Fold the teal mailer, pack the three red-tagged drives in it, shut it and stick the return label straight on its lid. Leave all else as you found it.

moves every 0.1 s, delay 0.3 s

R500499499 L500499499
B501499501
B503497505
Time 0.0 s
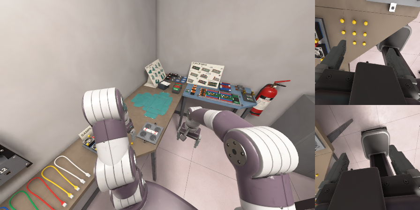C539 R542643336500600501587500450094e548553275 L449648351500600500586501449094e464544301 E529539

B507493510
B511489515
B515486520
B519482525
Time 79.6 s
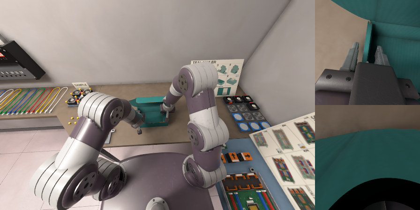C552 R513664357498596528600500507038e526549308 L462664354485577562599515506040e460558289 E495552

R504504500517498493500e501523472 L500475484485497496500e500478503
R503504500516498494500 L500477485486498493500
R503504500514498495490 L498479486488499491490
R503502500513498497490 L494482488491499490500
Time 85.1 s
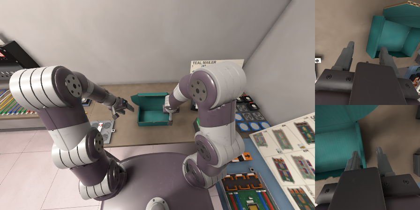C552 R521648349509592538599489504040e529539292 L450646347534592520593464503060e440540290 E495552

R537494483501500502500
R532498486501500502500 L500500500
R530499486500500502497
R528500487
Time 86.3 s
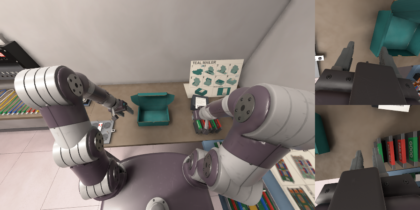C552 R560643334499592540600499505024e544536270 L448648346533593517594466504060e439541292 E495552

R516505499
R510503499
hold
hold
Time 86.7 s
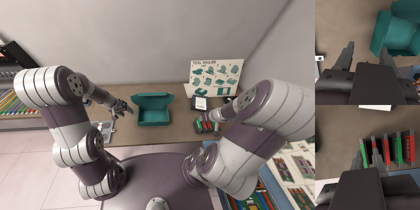C552 R571646333498591541600500506024e549538274 L448647346533593517594466504060e439541292 E495552

hold
hold
hold
L499499498
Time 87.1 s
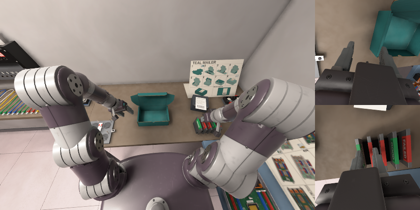C552 R573647333498591540600500505024e551538276 L448648346533593517594466504060e439541292 E495552

R500499499 L499499497
hold
hold
R500501499 L500499499
R503509498500499500500
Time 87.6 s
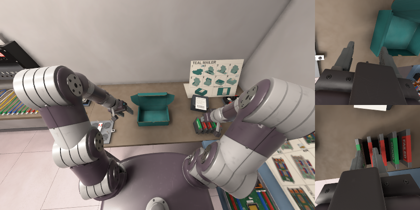C552 R573647333498591540600500505024e551538276 L448647345533593517594466504060e439541292 E495552

R506518497500498500500e511509513
R505521498e512510515
R502519499e509511511 Le500501500
R500515499e505511506 Le500500501
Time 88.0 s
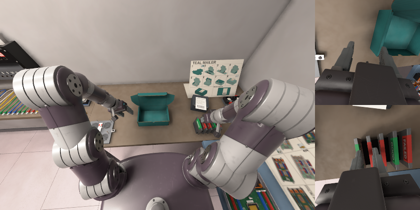C552 R574649332498591540600500506024e552539276 L448647345533593517594466504060e439540292 E495552

R499512498e504508506
R500507498e502505504
R500502499e500502501
R500500500500500500476e499500500
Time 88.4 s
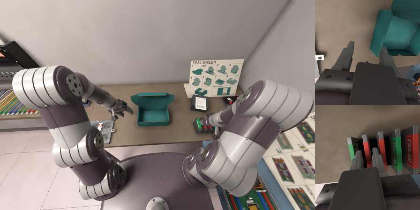C552 R575657332497592540600500507024e556544281 L448647345532593517594466504060e439540292 E495552

hold
hold
hold
hold
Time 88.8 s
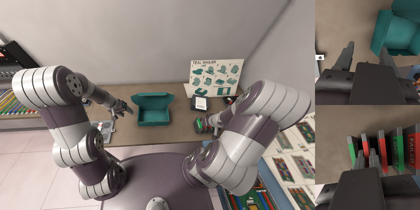C552 R575658332497592540600500507013e557545282 L448647345533593517594466504060e439540292 E495552

hold
R500497500
R500485500
R500471499
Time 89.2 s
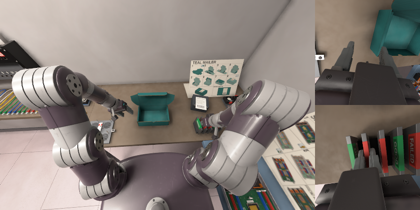C552 R575658332497592540600500507013e557545283 L448647345533593517594466504060e439540292 E495552

R500458492
R498452488
R484459493
R468471502
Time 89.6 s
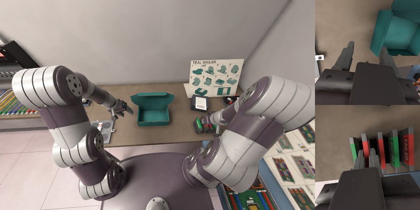C552 R575650332497592540600500507013e555540280 L448647345532593517594466504060e439540291 E495552

R457485514500500502500
R452495522500500505500
R449500525500500509500
R447500525500500512500
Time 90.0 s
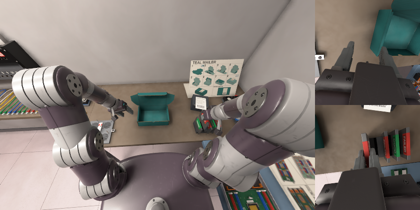C552 R566635331498591540600499507013e545532268 L448647345532593517594466504060e439540292 E495552

R446500522500501514500
R444501521500501514500
R444502518500501514500
R443503515500501514500
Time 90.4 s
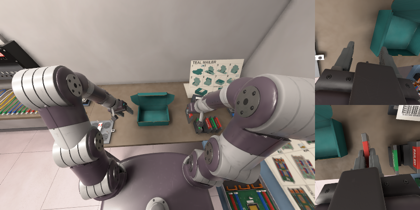C552 R545636342487591540599512506013e544532272 L448647345532593517594466504060e439540291 E495552

R443504510500501514500
R443506507500500514500
R444509505500500514500
R445513504499501514500
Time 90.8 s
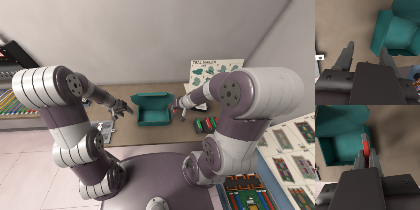C552 R521638349471587540595530503013e541534281 L448647345532593517594466504060e439540291 E495552

R448519504499501513500e484526516 Le500500501
R452523505500501511500e482530516 Le500500502
R460524503
R469523502
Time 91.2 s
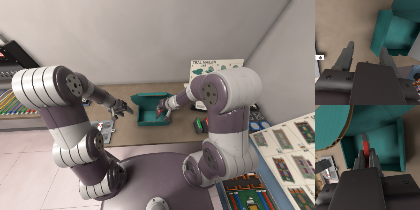C552 R498643352456581539588547502013e535540289 L448647345532593517594466504060e439540291 E495552

R479520501
R488516500
R493513499
R496511499
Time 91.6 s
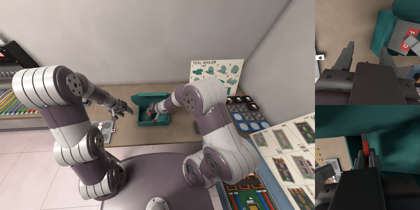C552 R482655354450577539585553501013e527553296 L448647345533593517594466504060e439540291 E495552

R498507499
hold
hold
hold
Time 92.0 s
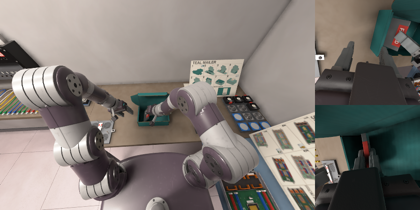C552 R479660355450577539584554501013e525557297 L448647345533593517594466504060e439540291 E495552

R499498499500500501514
R498497499500500501523
R501499499
R505504499
R510507499
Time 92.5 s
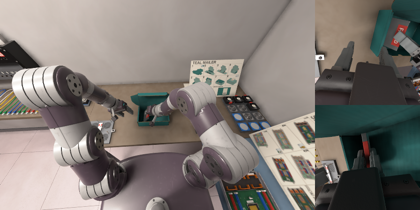C552 R479660355450577540584554501035e525558297 L448647345533593517594466504060e439540291 E495552

R512508499
R513508499
R512507500
R511505500
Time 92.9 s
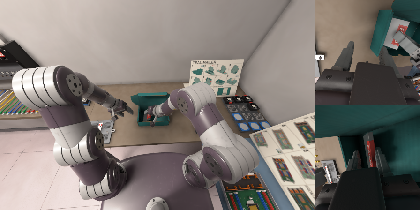C552 R481661355449577539584555502036e526559298 L448647345533593517594466504060e439540292 E495552

R510504499
R510502499
R510498499
R512486497
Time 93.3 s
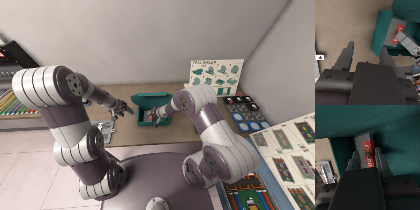C552 R486665355449577539584555502036e528561299 L448647345533593517594466504060e439540291 E495552

R515474494500500499500
R524464491500500498500
R535460490500499496495
R547465491500499492500
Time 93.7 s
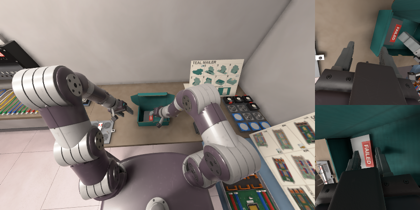C552 R490663354449577539584555502036e530559298 L448647345533593517594466504060e439540291 E495552

R556473492500499488494
R561480492501499486500
R563485490501499486497e515480484 Le500500501
R563490487500499486500
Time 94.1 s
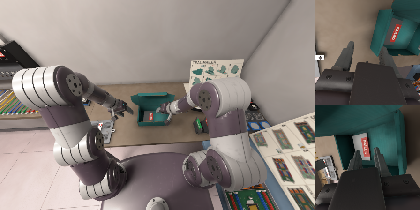C552 R504648351454579539587549503031e537546289 L448647345533593517594466504060e439540292 E495552

R563494483500499486500 L500499499500500500500
R563497479500499486500
R562500476501499485500
R562503477501499485500
